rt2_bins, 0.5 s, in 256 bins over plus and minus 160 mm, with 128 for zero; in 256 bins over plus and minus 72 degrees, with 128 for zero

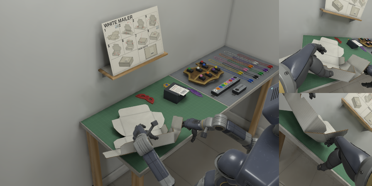R 504 -15 823, 28 9 -96, 91 28 29, 83, tips 15 -2 125, 24 96 126, 7 95 125, -10 40 66, -22 39 60. L 554 204 928, 12 -76 -64, -99 -11 -5, 77, tips 15 -1 124, 23 -93 125, 7 -93 125, -10 -40 66, -21 -39 60. Base. Camera -263 921 1952, 64 -51 -58, -62 -78 1

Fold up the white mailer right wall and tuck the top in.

0 127 128 127 128 128 132 33 128 128 128 128 128 128 128 129 128 128 128 128 128 128 128 128 128 128 128 128 128 50 128 128 128 128 128 128 128 128 128 128 128 128 128 128 128 128 128 128
